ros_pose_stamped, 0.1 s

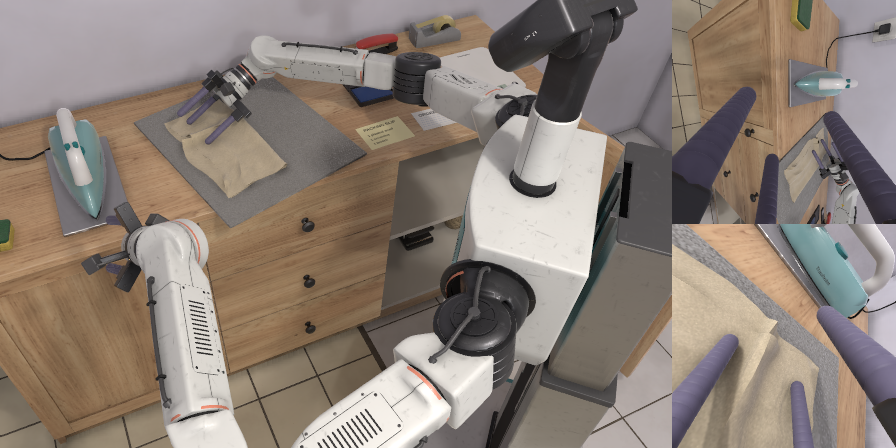R 848 -298 844, 48 75 -46, 24 38 89, 93. L 699 182 978, 72 -34 -61, 55 -26 79, 81. Camera 101 748 1855, 22 -63 -74, -94 -35 2
right_pose: {position: {x: 0.8480, y: -0.2976, z: 0.8442}, orientation: {x: 0.238, y: 0.819, z: 0.501, w: 0.146}}
right_gripper: {position: 0.0929}
left_pose: {position: {x: 0.6994, y: 0.1821, z: 0.9779}, orientation: {x: 0.758, y: 0.481, z: 0.236, w: 0.372}}
left_gripper: {position: 0.0810}

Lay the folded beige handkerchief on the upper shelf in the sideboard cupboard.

right_pose: {position: {x: 0.8473, y: -0.2985, z: 0.8388}, orientation: {x: 0.239, y: 0.819, z: 0.501, w: 0.146}}
right_gripper: {position: 0.0870}
left_pose: {position: {x: 0.6998, y: 0.1820, z: 0.9778}, orientation: {x: 0.758, y: 0.481, z: 0.236, w: 0.372}}
